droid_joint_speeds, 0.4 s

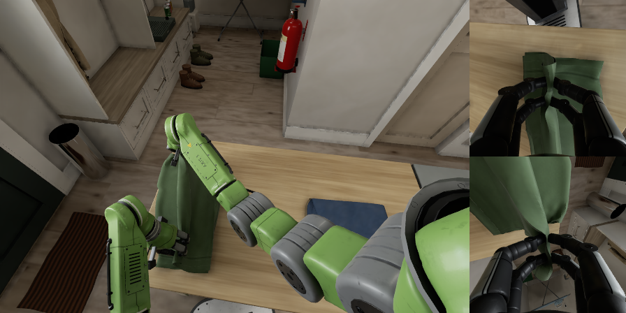R joints -25 29 10 68 146 94 112, 671 47 980, 47 11 -88, 35 89 30, 1, tips 18 -10 143, 18 7 142, -18 9 143, -18 -7 142. L joints -3 -19 19 110 134 155 18, 326 106 907, -14 -30 -94, 28 90 -33, 0, tips 18 10 144, 18 -6 142, -18 -8 143, -18 7 143. Torso joints 817. Base. Camera 105 -17 1655, 57 -15 -81, -25 -97 0

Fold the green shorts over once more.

[-0.10, 0.20, -0.28, -0.38, 0.15, -0.65, 0.42, 1.00, 0.000, 0.000, 0.000, 0.000, 0.000, 0.000, 0.000, 0.000, 0.000, 0.000, 0.000, 0.000, 0.15, 0.10, -0.16, -0.11, 0.21, -0.23, 0.06, 1.00, 0.000, 0.000, 0.000, 0.000, 0.000, 0.000, 0.000, 0.000, 0.000, 0.000, 0.000, 0.000, 0.000, 0.000, 0.000, 0.000]
